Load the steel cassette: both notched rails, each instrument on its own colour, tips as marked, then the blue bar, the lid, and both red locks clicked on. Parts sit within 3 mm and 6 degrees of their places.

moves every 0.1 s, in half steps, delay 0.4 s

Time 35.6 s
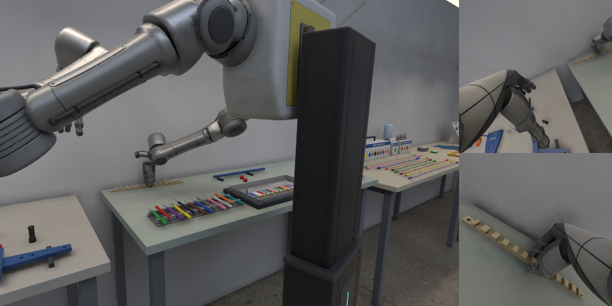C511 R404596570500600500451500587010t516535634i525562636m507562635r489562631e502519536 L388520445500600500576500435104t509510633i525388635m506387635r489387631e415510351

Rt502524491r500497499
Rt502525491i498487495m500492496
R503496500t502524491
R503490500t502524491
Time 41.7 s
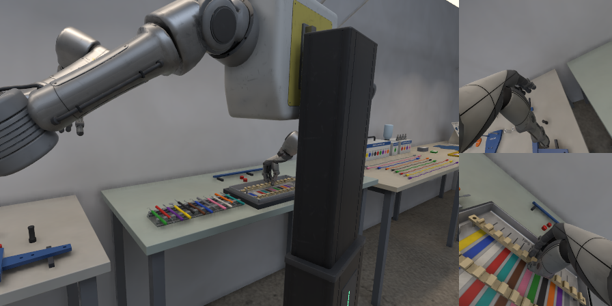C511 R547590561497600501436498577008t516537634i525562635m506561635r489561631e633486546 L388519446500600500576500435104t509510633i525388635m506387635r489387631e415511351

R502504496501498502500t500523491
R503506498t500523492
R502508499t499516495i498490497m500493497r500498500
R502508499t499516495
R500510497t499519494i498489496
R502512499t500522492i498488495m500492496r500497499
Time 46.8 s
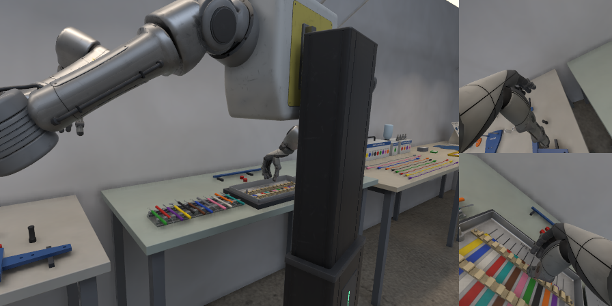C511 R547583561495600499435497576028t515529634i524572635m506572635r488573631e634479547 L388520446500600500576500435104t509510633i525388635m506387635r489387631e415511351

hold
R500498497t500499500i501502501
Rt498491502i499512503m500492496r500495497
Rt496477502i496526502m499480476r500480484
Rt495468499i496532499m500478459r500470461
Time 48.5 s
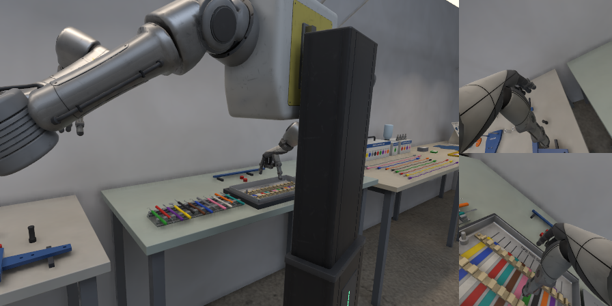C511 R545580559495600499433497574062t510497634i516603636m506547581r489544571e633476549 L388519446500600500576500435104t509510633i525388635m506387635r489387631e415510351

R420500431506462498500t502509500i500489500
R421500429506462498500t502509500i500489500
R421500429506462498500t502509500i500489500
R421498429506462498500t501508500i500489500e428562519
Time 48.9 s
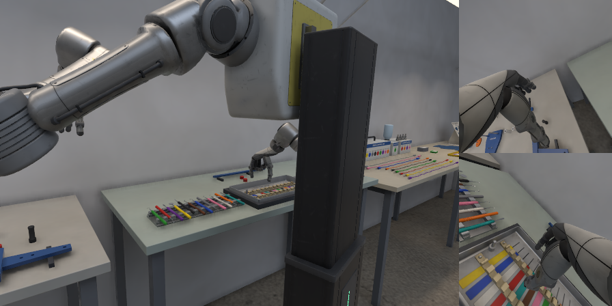C511 R531581547498600502418497557044t512509634i516590636m506547581r489544571e628486551 L388520446500600500576500435104t509510633i525388635m506387635r489387631e415510351

R423498431506464498500t501507500i500489500e422558521
R423500431506464498500t502508500i500494500e417558517
R423500431507462499500t501510500i500494500e412556514
R423500431506462501500t501505500i500497499e406550513
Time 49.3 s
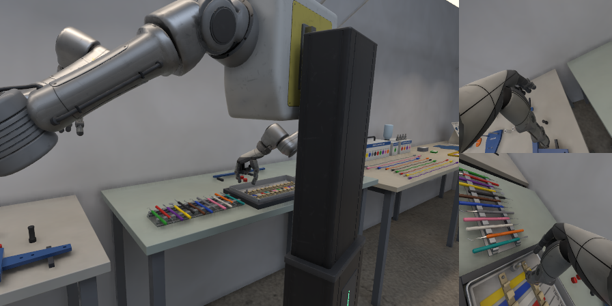C511 R514581533498600507406496533025t514520634i517577636m506547581r489544571e617501554 L388519446500600500576500435104t509510633i525388635m506387635r489387631e415511351

R423500431506464501500t500505499i501490498m500500499r500500499e402544511
R423500431506464501500t500501500i500499500r500500501e398540509
R423498431507462502500t501503500r500500501e395532506
R423500431507462502500t500505499i500498499r500499500e393526506
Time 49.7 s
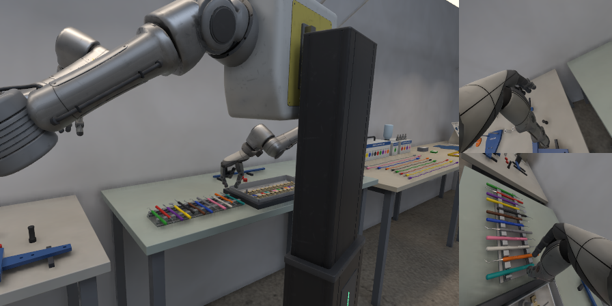C511 R498581519497599512400496507011t515531634i517567636m506547581r489544571e600513557 L388520446500600500576500435104t509510633i525388635m506387635r489387631e415510351

R423500431505464503500t501514496i502487495m500500497r500500497e390520503
R424500433505464503500t500501500i499502500m500500501r500500499
R424498433505464503500i499507502m500500501r500500501
R429502436505464503500
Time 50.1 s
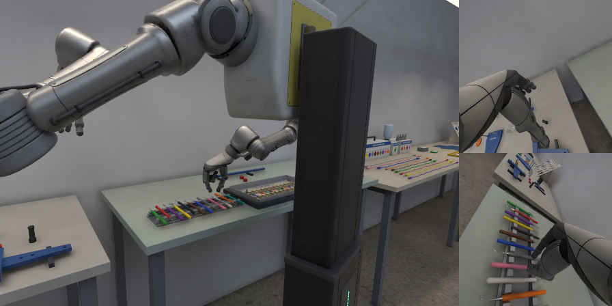C511 R482581505493598516402496480006t516534634i517564635m506547580r489544572e580522558 L388520446500600500576500435104t509510633i525388635m506387635r489387631e415511351

R439512441502468503500r500500501
R454520458502476503500
R476526476e466502489
R494522492500496503500e489502493
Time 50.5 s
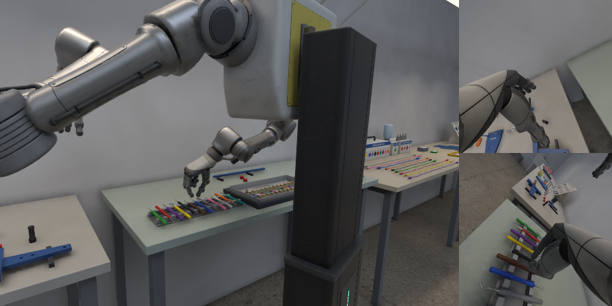C511 R465582491487597518411496455002t516537634i517563635m506548580r489543571e557525558 L388520446500600500576500435104t509510633i525388635m506387635r489387631e415511351

R503512500498498501500e502502499
R504504502
hold
hold
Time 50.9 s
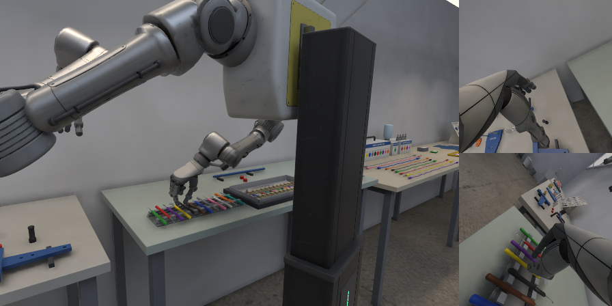C511 R457586483483597518418496443004t516536634i517565635m506548580r489543572e543526554 L387520445500600500576500435104t509510633i525388635m506387635r489387631e415510351

hold
hold
hold
hold
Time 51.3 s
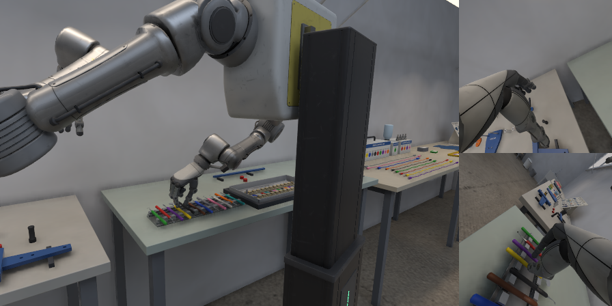C511 R457587483483597517418495443004t516536634i517565635m506548580r489543571e543527554 L388520446500600500576500435104t509510633i525388635m506387635r489387631e415511351

R504500502
hold
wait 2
R507510502
R510522503
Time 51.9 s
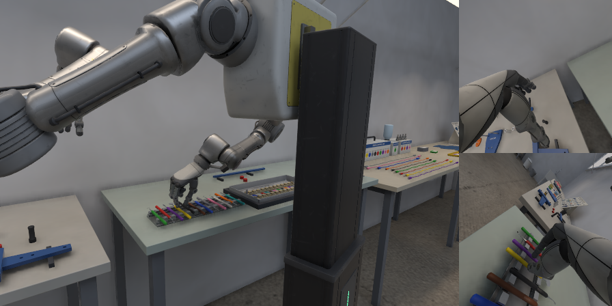C511 R457588483483597517418495443004t516536634i517565635m506548580r489543572e543527554 L388520445500600500576500435104t509510633i525388635m506387635r489387631e415511351

R510530503
R506528501
R503518500
hold
Rt500498501
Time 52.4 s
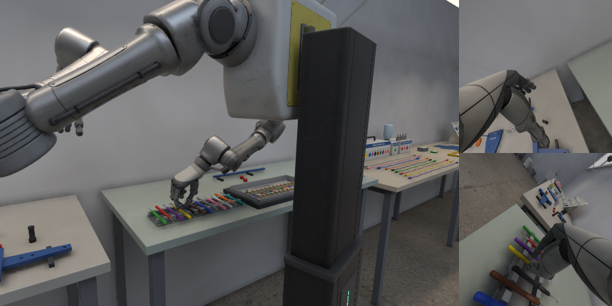C511 R458590484483597517418495443004t516536634i517565635m506548580r489543572e545528554 L388520445500600500576500435104t509510633i525388635m506387635r489387631e415511351

Rt500499501i500499500
Rt500503501i500496501
Rt500504500i500496500
Rt501505500i501494500
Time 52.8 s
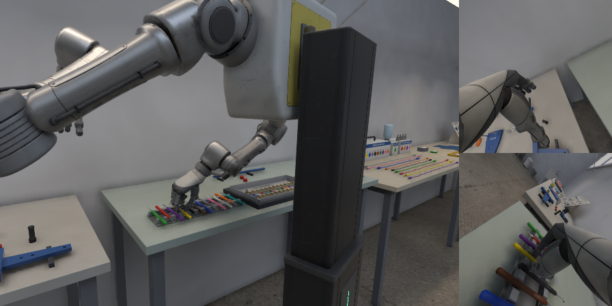C511 R458594484483597517418495443003t516537634i517565635m506548580r489543572e546529552 L387520445500600500576500435104t509510633i525388635m506387635r489387631e415511351

Rt501505500i500499499
Rt500502499i501495498
Rt500506498i501491497m500500498r500501498
Rm500500496r500500497
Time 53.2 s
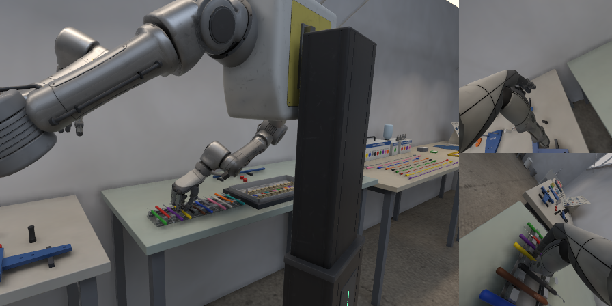C511 R458594484483597517418495443000t517539635i517563636m506547580r489543572e546529552 L388520446500600500576500435104t509510633i525388635m506387635r489387631e415511351

Ri501492498r500500497
Rt500504498i501494498m500500497r500500497
Rm500500497r500500497
Rr500501498
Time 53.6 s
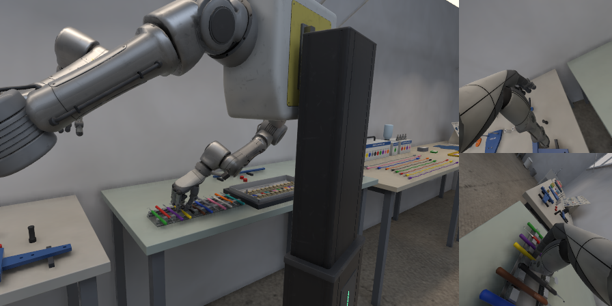C511 R458594484483597517418495443000t517540635i517562636m506548579r489544570e546529552 L388520445500600500576500435104t509510633i525388635m506387635r489387631e415511351

Rr500501498
R504496499
R504480499
R507462502t500506499i501493498m500500499
R516444510
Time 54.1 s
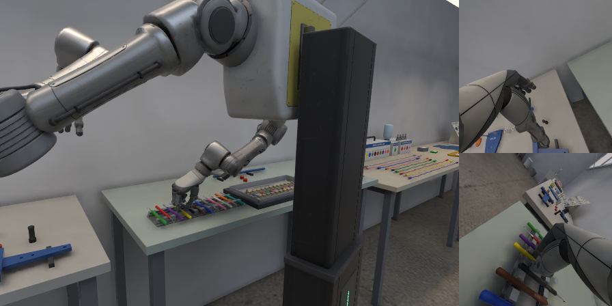C511 R458594484483597517418495443000t517540634i517562636m507548574r489544566e546529552 L387520445500600500576500435104t509510633i525388635m506387635r489387631e415511351

R532438521t501505499i501495499e513462539
R558454538500502500500e547458544
R583480557
R598496566
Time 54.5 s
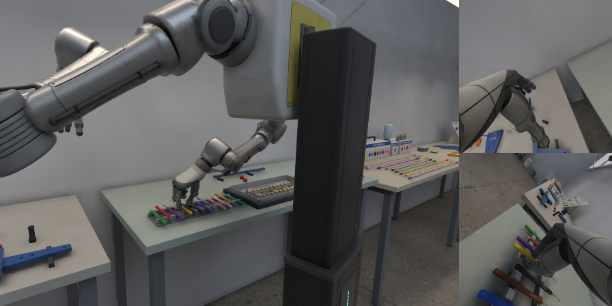C511 R458589484482597517418495443000t517539634i517561636m507548574r489545565e546528553 L388520445500600500576500435104t509510633i525388635m506387635r489387631e415511351

R600500566
R600500566500502500500t501506498i501494498
R599502564e612438519
R599500564502502499500t501507498i501493498m500500499r500500499e608430514
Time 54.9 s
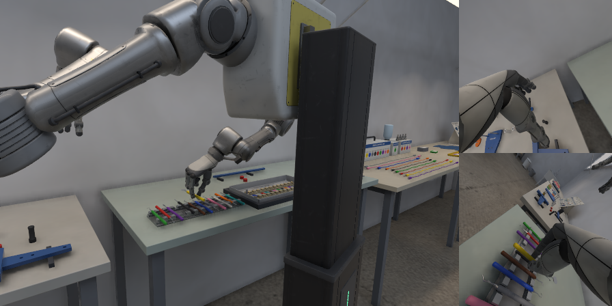C511 R471582493483597517418495443000t517539635i517562636m507548573r489545565e556520562 L387520446500600500576500435104t509510633i525388635m506387635r489387631e415510351

R598500566502502499500e605428507
R598500566e606424498
R599502564500502500500e599422490
R598500566e596424480
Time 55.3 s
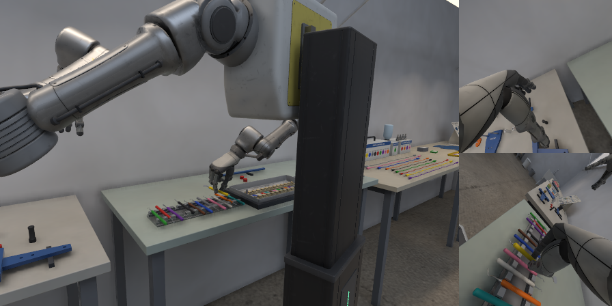C511 R491582507482597517417495444000t517539634i518561636m507548573r489545565e580510567 L388520446500600500576500435104t509510633i525388635m506387635r489387631e415510351

R595504562500502500500e590432472
R579520552
R559538540
R532544521
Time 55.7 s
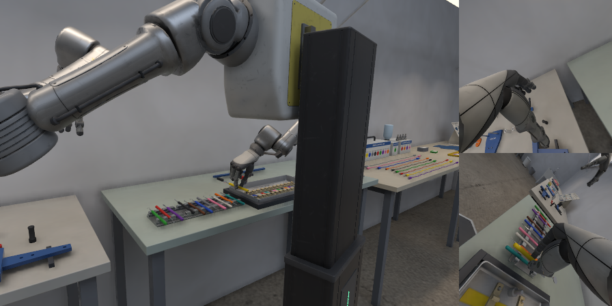C511 R511582521483597518417495445000t517539634i518561636m507548572r489545564e602494567 L388519446500600500576500435104t509510633i525388635m506387635r489387631e415510351

R513538507502502499500t501505499i500495498m500500499
R502524499m500499500
R499510498r500500501
Rm500500501
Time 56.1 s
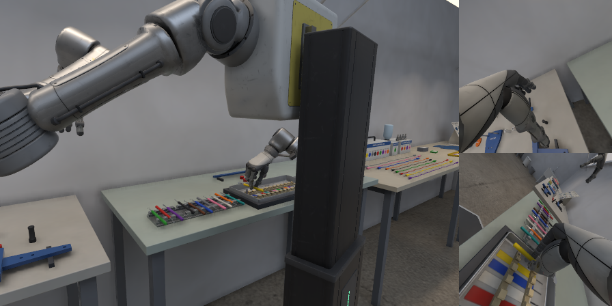C511 R526587531483597518416495446000t517539634i518561636m507548572r489545564e618486560 L388519446500600500576500435104t509510633i525388635m506387635r489387631e415511351

Rt502506498
hold
hold
hold
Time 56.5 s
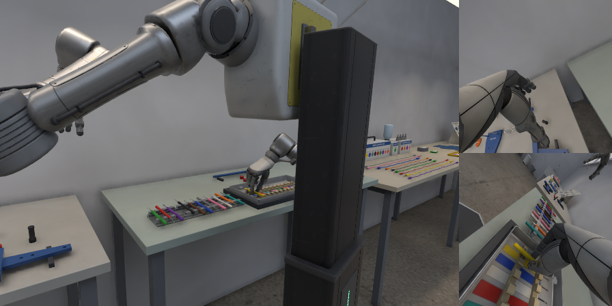C511 R526591531483597518416496446000t517539635i517561636m507547573r489545564e619490558 L388520446500600500576500435104t509510633i525388635m506387635r489387631e415511351

hold
R500498497
hold
hold
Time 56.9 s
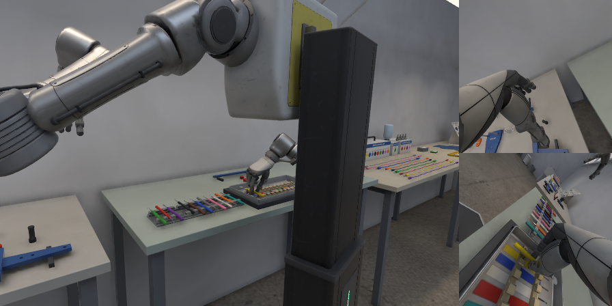C511 R526591531483597518416496446000t517540634i517562636m507548573r489545565e619490558 L388520446500600500576500435104t509510633i525388635m506387635r489387631e415511351

R499500498
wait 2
R503504500502498503500
R503510500505496503500
R504514499
R502512499t501504499i500496499
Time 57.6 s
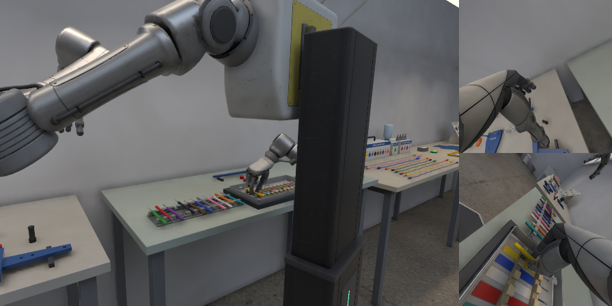C511 R526591531483597518416496446000t517540634i517562636m507548573r489545565e618490558 L388519446500600500576500435104t509510633i525388635m506387635r489387631e415511351

R500508497501500502500t500501500i500499500
Rt500499500i500501500
hold
R502498499i500501500
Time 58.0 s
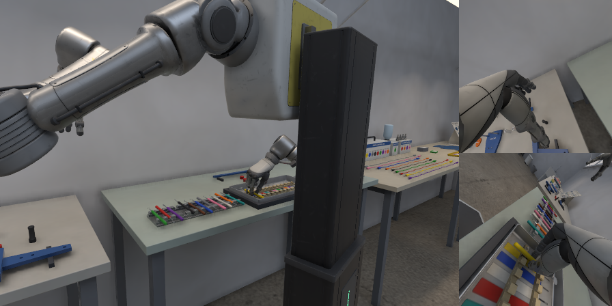C511 R526593531482596520417496445000t517540634i517562636m507548573r489545565e619492557 L388519446500600500576500435104t509510633i525388635m506387635r489387631e415511351

Rt500499500i500501500
Rt500497500i500503500
hold
Rt500499500m500500502r500500502
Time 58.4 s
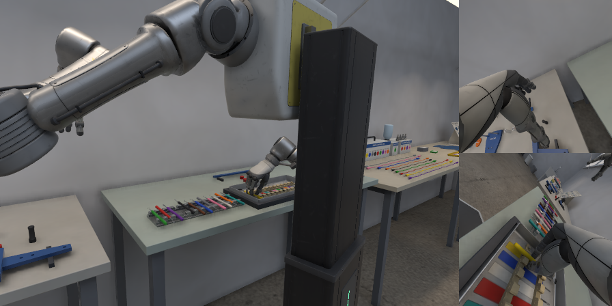C511 R526594531481596520417495445001t516538635i517563636m507548573r489545565e620494555 L388520446500600500576500435104t509510633i525388635m506387635r489387631e415511351

Rr500499504
Rm500500502r500499505
Rm500500502
Rm500500502r500500502
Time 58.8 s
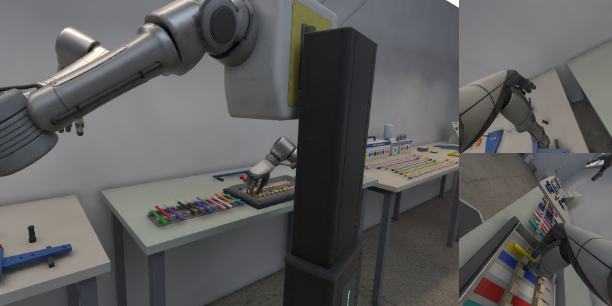C511 R526594531481596520417495445005t516536634i517565636m507548573r489545565e620494555 L388520446500600500576500435104t509510633i525388635m506387635r489387631e415511351

Rm500500502r500500501
Rm500500502r500500501
Rm500500502
Rm500500502
